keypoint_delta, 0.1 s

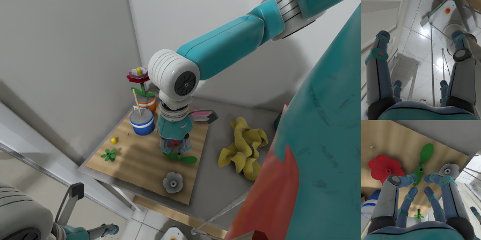R -14 328 216, -1 100 0, -68 0 -74, 23, tips 0 -19 123, 18 0 123, 0 18 123, -18 0 123. L -183 354 -26, -10 98 -16, 60 18 77, 126, tips 0 73 123, 73 0 123, 0 -73 123, -73 0 123. Base. Head -48 46. Camera 427, 0 72 69, 100 0 0

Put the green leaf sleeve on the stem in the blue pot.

R504511500504500504498500498t500500500i500500500m500500500r500500500 B500500500
